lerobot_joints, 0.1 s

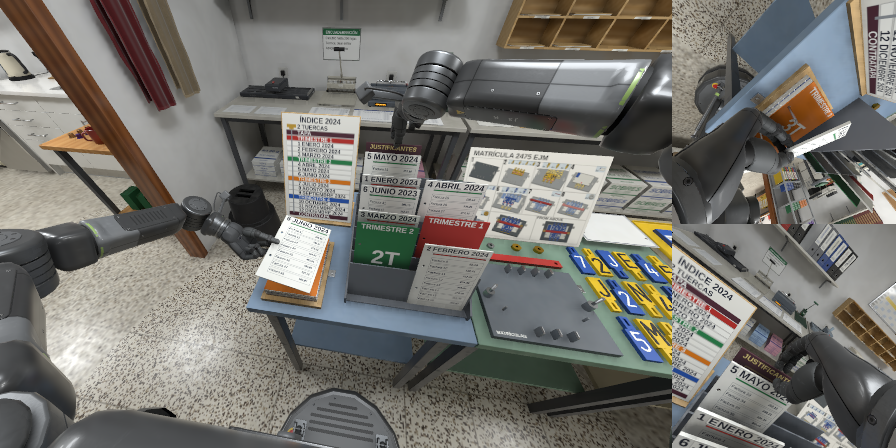R joints 117 20 -110 82 -116 60 -105, 638 -62 353, 31 0 -95, 95 -2 31, 14, tips 15 32 124, 24 61 125, 6 62 125, -10 40 66, -21 40 59. L joints 74 61 -100 77 148 -63 77, 459 242 104, -3 -100 2, -2 2 100, 0, tips 15 -38 125, 24 -51 125, 7 -54 125, -10 -43 56, -22 -42 50. Torso joints 377. Base. Head 8 45. Camera 74 13 601, 70 10 -71, 14 -99 0
{"right_j1.pos": 117.4, "right_j2.pos": 20.3, "right_j3.pos": -109.8, "right_j4.pos": 82.3, "right_j5.pos": -116.1, "right_j6.pos": 60.0, "right_j7.pos": -105.2, "right_grip.pos": 14, "right_thumb_x.pos": 15.1, "right_thumb_y.pos": 32.4, "right_thumb_z.pos": 123.9, "right_index_x.pos": 23.7, "right_index_y.pos": 60.8, "right_index_z.pos": 125.5, "right_middle_x.pos": 6.4, "right_middle_y.pos": 61.6, "right_middle_z.pos": 124.9, "right_ring_x.pos": -10.2, "right_ring_y.pos": 40.0, "right_ring_z.pos": 65.9, "right_little_x.pos": -21.4, "right_little_y.pos": 39.6, "right_little_z.pos": 59.2, "left_j1.pos": 74.0, "left_j2.pos": 61.1, "left_j3.pos": -99.7, "left_j4.pos": 77.4, "left_j5.pos": 147.7, "left_j6.pos": -62.6, "left_j7.pos": 76.7, "left_grip.pos": 0, "left_thumb_x.pos": 14.8, "left_thumb_y.pos": -38.1, "left_thumb_z.pos": 124.6, "left_index_x.pos": 24.0, "left_index_y.pos": -51.5, "left_index_z.pos": 125.3, "left_middle_x.pos": 6.6, "left_middle_y.pos": -53.6, "left_middle_z.pos": 124.9, "left_ring_x.pos": -9.9, "left_ring_y.pos": -43.0, "left_ring_z.pos": 55.6, "left_little_x.pos": -21.9, "left_little_y.pos": -42.3, "left_little_z.pos": 50.5, "t1.pos": 376.7, "forward.pos": 0.0, "left.pos": 0.0, "turn_left.pos": 0.0, "pan.pos": 8.1, "tilt.pos": 45.0}

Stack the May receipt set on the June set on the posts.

{"right_j1.pos": 116.3, "right_j2.pos": 20.7, "right_j3.pos": -110.7, "right_j4.pos": 83.8, "right_j5.pos": -119.0, "right_j6.pos": 59.2, "right_j7.pos": -102.6, "right_grip.pos": 14, "right_thumb_x.pos": 15.3, "right_thumb_y.pos": 32.5, "right_thumb_z.pos": 123.9, "right_index_x.pos": 23.7, "right_index_y.pos": 60.3, "right_index_z.pos": 125.2, "right_middle_x.pos": 6.5, "right_middle_y.pos": 62.1, "right_middle_z.pos": 125.2, "right_ring_x.pos": -10.3, "right_ring_y.pos": 39.9, "right_ring_z.pos": 65.8, "right_little_x.pos": -21.0, "right_little_y.pos": 39.6, "right_little_z.pos": 59.2, "left_j1.pos": 70.9, "left_j2.pos": 60.4, "left_j3.pos": -97.6, "left_j4.pos": 75.9, "left_j5.pos": 147.5, "left_j6.pos": -62.6, "left_j7.pos": 76.3, "left_grip.pos": 0, "left_thumb_x.pos": 16.6, "left_thumb_y.pos": -54.4, "left_thumb_z.pos": 118.6, "left_index_x.pos": 21.3, "left_index_y.pos": -42.1, "left_index_z.pos": 121.4, "left_middle_x.pos": 5.9, "left_middle_y.pos": -47.1, "left_middle_z.pos": 122.0, "left_ring_x.pos": -10.0, "left_ring_y.pos": -43.3, "left_ring_z.pos": 55.5, "left_little_x.pos": -21.5, "left_little_y.pos": -42.3, "left_little_z.pos": 50.4, "t1.pos": 375.4, "forward.pos": -0.1, "left.pos": 0.2, "turn_left.pos": 0.0, "pan.pos": 8.0, "tilt.pos": 45.0}
